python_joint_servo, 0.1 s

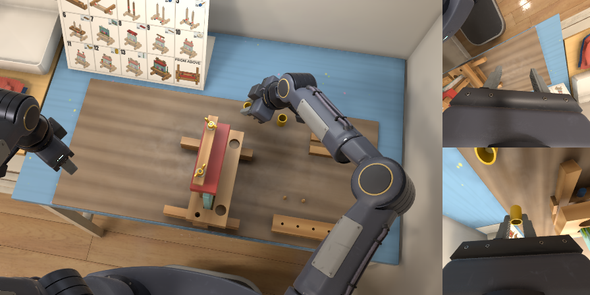R joints 17 69 39 67 -37 47 -55, 630 -60 93, 13 48 -87, -97 25 -1, 25. L joints -35 -3 -38 112 -23 71 -25, 341 300 309, -1 0 -100, 50 87 0, 60. Torso joints 549. Base. Camera 110 -91 1166, 34 7 -94, 18 -98 -1
right.servo_j([0.304, 1.198, 0.680, 1.176, -0.648, 0.829, -0.963])
right.gripper.move(0.025)
left.servo_j([-0.610, -0.051, -0.655, 1.949, -0.402, 1.248, -0.431])
left.gripper.move(0.060)
torso.move(0.549)
base.move(0.000, 0.000, 0.000)

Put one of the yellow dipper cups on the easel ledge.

right.servo_j([0.328, 1.042, 0.695, 1.378, -0.622, 0.786, -0.873])
right.gripper.move(0.000)
